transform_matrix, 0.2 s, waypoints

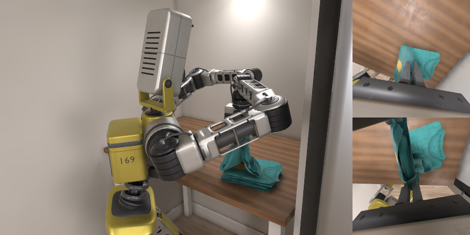R 354 82 1001, -4 5 -100, 79 -61 -6, 8. L 436 188 1001, -4 3 -100, 79 -61 -5, 7. Base. Camera -19 -893 1424, 13 94 -31, 99 -15 -6
right matrix: 0.614 0.788 -0.037 0.354 0.789 -0.613 0.052 0.082 0.019 -0.061 -0.998 1.001; gripper: 0.008
left matrix: 0.615 0.788 -0.044 0.436 0.789 -0.614 0.032 0.188 -0.002 -0.054 -0.999 1.001; gripper: 0.007
base: 0.000 0.000 0.000

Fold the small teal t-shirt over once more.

right matrix: 0.615 0.788 -0.043 0.345 0.789 -0.612 0.056 0.089 0.017 -0.068 -0.998 1.013; gripper: 0.005
left matrix: 0.615 0.787 -0.055 0.427 0.789 -0.613 0.037 0.195 -0.005 -0.066 -0.998 1.012
